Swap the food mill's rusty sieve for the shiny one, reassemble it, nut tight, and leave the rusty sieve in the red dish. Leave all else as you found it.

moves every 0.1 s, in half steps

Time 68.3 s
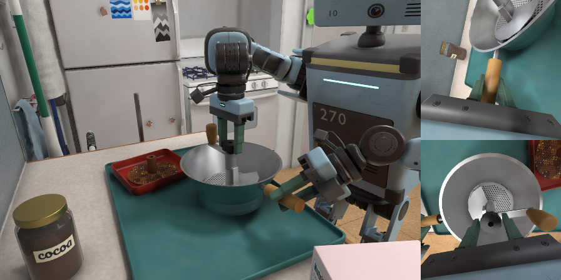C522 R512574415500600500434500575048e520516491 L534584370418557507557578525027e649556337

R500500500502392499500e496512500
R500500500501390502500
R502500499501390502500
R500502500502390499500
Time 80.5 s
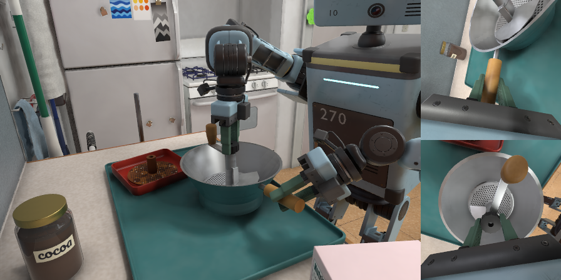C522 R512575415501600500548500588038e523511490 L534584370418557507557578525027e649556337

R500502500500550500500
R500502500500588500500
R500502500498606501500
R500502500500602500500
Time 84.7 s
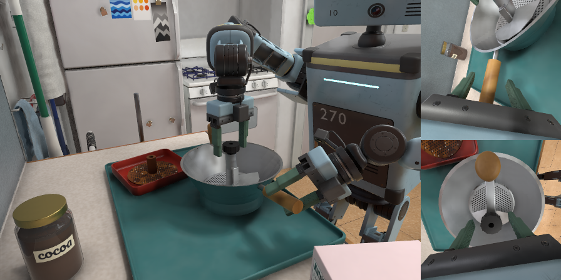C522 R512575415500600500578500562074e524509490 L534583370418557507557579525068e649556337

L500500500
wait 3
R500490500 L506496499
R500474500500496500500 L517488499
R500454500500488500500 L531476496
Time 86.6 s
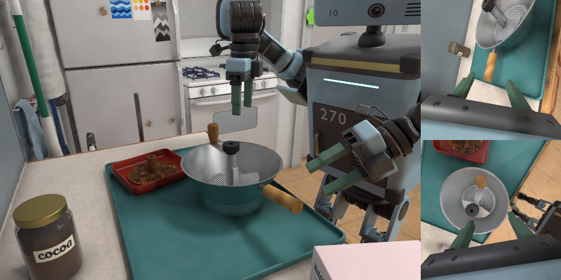C522 R521553427500600500544500590074e525500504 L552570369418557507557579525068e668550337

hold
hold
L498502501
hold
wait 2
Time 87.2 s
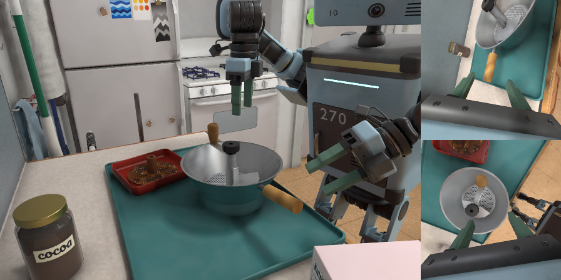C522 R521553427500600500544500590074e525500504 L552571369418557507557578525068e667550337

hold
hold
hold
hold
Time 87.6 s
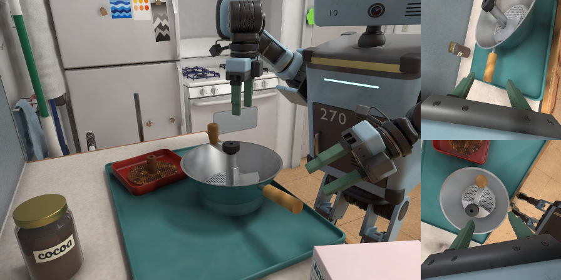C522 R521553427500600500544500590074e525500504 L552571369418557507557579525068e667550337

hold
hold
hold
hold
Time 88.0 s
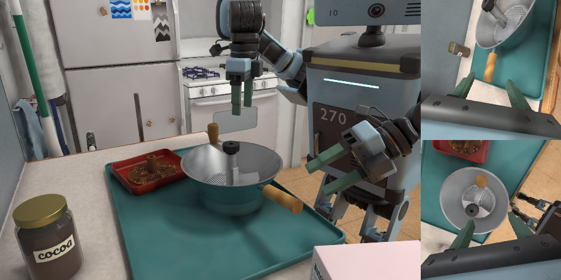C522 R521553427500600500544500590074e525500504 L552571369418557507557579525068e667550337

done
